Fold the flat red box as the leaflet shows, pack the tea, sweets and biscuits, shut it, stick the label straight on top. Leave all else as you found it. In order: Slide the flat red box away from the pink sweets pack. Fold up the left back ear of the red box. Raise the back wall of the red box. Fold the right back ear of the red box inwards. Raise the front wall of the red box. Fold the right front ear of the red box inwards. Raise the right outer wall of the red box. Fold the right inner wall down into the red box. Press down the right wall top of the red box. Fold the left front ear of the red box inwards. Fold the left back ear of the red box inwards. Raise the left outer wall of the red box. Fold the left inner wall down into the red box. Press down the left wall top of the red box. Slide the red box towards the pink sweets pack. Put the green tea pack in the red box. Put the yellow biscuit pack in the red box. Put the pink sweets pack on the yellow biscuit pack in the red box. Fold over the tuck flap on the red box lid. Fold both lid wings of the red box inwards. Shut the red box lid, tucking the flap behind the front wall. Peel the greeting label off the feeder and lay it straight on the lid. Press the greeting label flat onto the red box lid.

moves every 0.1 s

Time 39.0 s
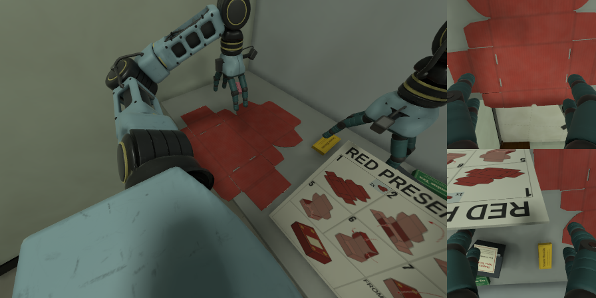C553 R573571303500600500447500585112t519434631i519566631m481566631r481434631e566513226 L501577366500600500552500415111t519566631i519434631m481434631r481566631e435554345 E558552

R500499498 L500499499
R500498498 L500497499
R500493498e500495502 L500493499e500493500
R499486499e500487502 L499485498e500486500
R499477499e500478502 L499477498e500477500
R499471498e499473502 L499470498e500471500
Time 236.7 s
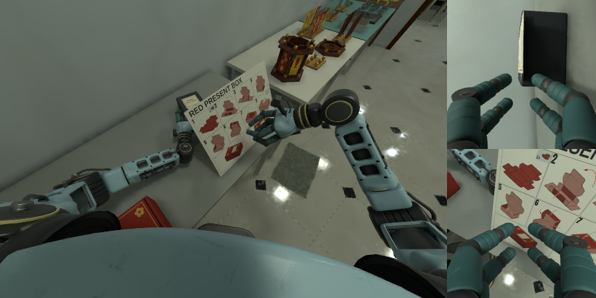C558 R520597327430567524528495596015t519484631i519516631m481516631r481484631e596597258 L449631379485506599504600494024t519520631i519480631m481480632r481520632e402601278 E508558

hold
hold
hold
L506499503
L512499506
L517499509
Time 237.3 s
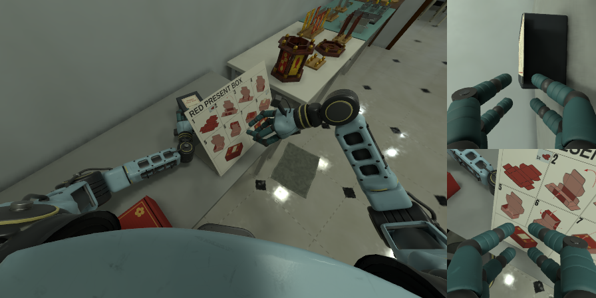C558 R520597327430568524528495596015t519484631i519516631m481516631r481484631e596597258 L450631380485507599504600494024t519520631i519480631m481480632r481520631e404602279 E508558

L518499509
L518499509
L518499510t500499500i500501500r500499500
L517499510
L516499510
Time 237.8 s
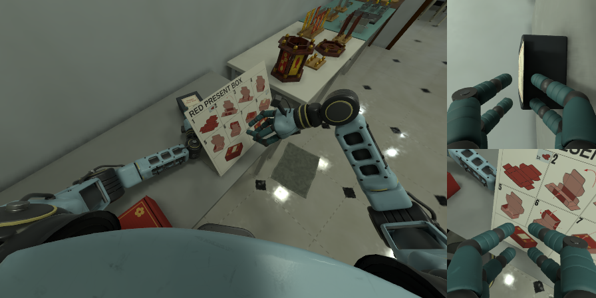C558 R520597327430568524528495596015t519484631i519516631m481516631r481484631e596597258 L458631385485506599504600494022t519519631i519481631m481480632r481519631e411604283 E508558

L512499507
hold
hold
hold
Lt500494500i500505500m500506500r500494500
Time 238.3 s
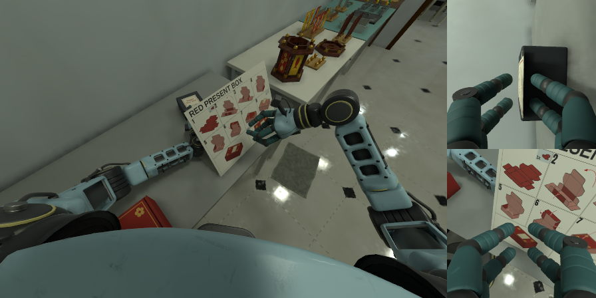C558 R520597327430567524528495596015t519484631i519516631m481516631r481484631e596597258 L461631387485507599504600494021t519519631i519481631m481480632r481519631e414604284 E508558

hold
Lt500494500i500505500m500507500r500494500
Lt500494500i500505500m500507500r500494500
Lt500494500i500505500m500507500r500494500
Lt500494500i500505500m500507500r500494500
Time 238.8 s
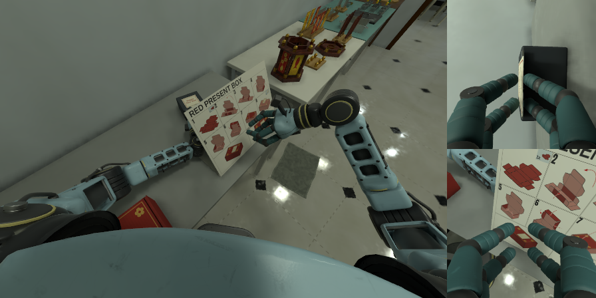C558 R520597327430567524528495596015t519484631i519516631m481516631r481484631e596597258 L461631387485507599504600494004t519509631i519489631m481491632r481509632e414604284 E508558

Lt500494500i500505500m500506500r500494500
Li500505500
Lt500498499i500502499m500504498r500498499
Lt500493496i500510495m500513493r500490494
Lt500487493i500518490m500521488r500481489
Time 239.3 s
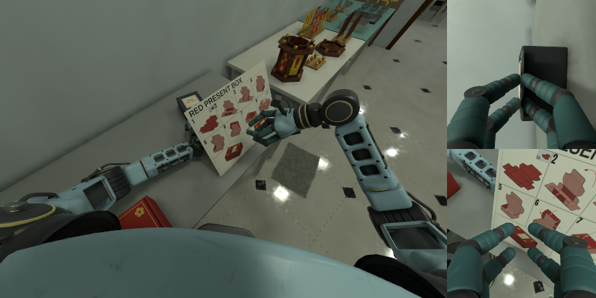C558 R520597327430567524528495596015t519484631i519516631m481516631r481484631e596597258 L461631387485507599504600494000t519506631i519492631m481493632r481506631e414604284 E508558

Lt500484491i500523487m500526485r500476486
Li500522487
L500496498501500501500i500521488
L500492498503500502500
L500486498505500503500
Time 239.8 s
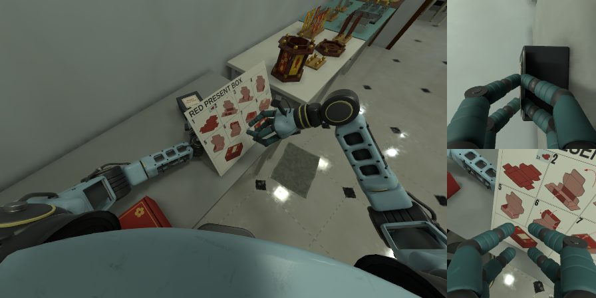C558 R520597326430568524528495596015t519484631i519516631m481516631r481484631e596597258 L461631386485505599503600495000t519504630i519493630m481495631r481506631e414604284 E508558

L500482499506500503500m500524486
L498476501507500504500m500522487
L497473501508500504500m500519488r500474484
L496471501508500504500
L494469500507500504500m500515491r500471483e491491505
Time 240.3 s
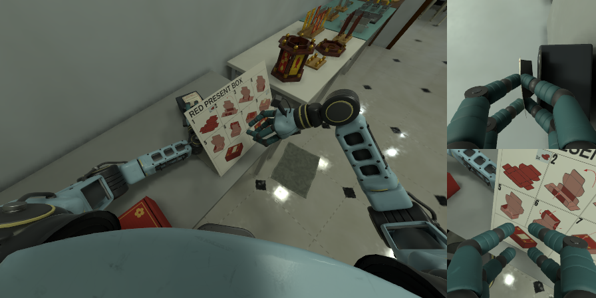C558 R520597326430568524528495596015t519484631i519516631m481516631r481484631e596597257 L460622387484496599499600503000t519504630i519494630m481498630r481509632e413603284 E508558

L493478499505500503500r500470481
L494487500
L497496500501500501500
Lr500473483
hold
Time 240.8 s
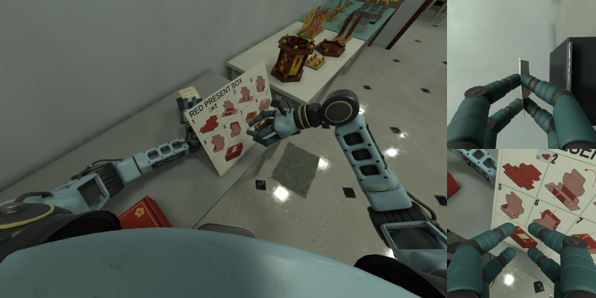C558 R520597327430567524528495596015t519484631i519516631m481516631r481484631e596597258 L458617387485492598496600507000t519504630i519494630m481497630r481508632e410601285 E508558

hold
L494492500501505498500
L489484501502510495500
L483476502499513493500
L482472502495514493500
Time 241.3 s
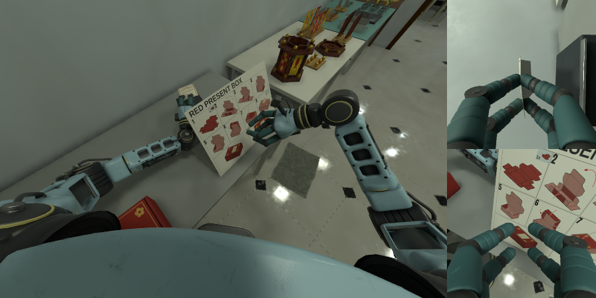C558 R520597327430567524528495596015t519484631i519516631m481516631r481484631e596597258 L456613388492492599500600508000t519504630i519494630m481497630r481508632e404598284 E508558

L483471501492514495500
L485473500491513496500
L490481500494509498500
Lt500486493r500472482
hold
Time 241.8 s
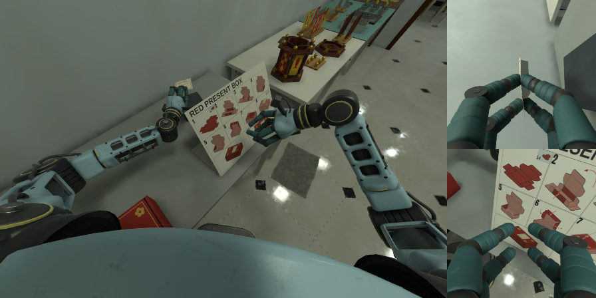C558 R520597327430567524528495596015t519484631i519516631m481516631r481484631e596597258 L451604389507502600507600498000t519504630i519494630m481497630r481508632e392589282 E508558

hold
L500499499
Li500521488m500516492
B499499502
B497498509
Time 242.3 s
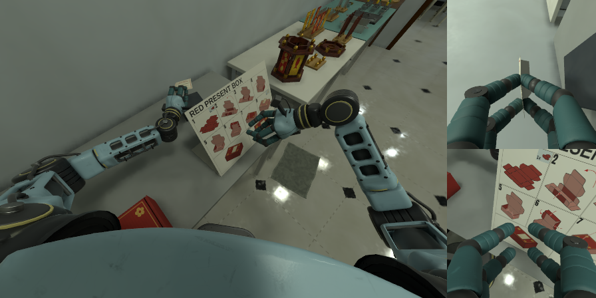C558 R520597327430568524528495596015t519484631i519516631m481516631r481484631e596597258 L451604389508502600506600498000t519504630i519494630m481497630r481507632e392589282 E508558

B493496518
Lr500471481 B489493529
B485490538
B482488547
B479486555
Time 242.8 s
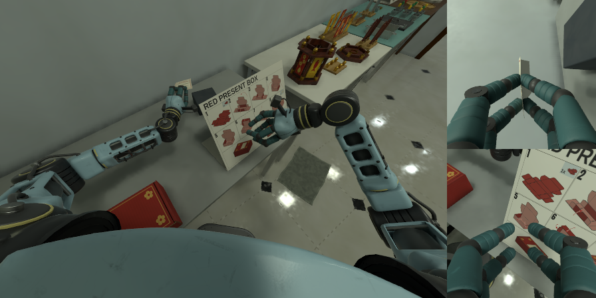C558 R520597326430568524528495596015t519484631i519516631m481516631r481484631e597597257 L451604388507502600506600498000t519504630i519494630m481497630r481507632e393589285 E508558

B476484563
B474482570
B472481575
B471479580
B470478583
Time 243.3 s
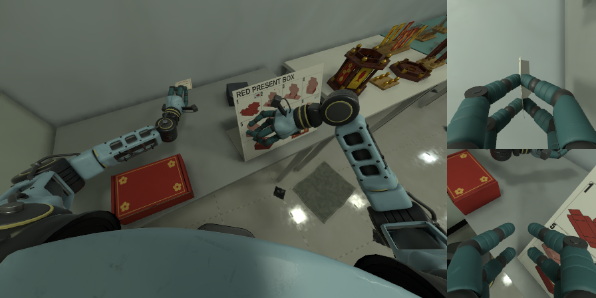C558 R521597327430568524528495596015t519484631i519516631m481516631r481484631e597597257 L451604389508502600506600498000t519504630i519494630m481497630r481507632e393589286 E508558

B469478585
B468478586
B468478586
B469478584
B470478581
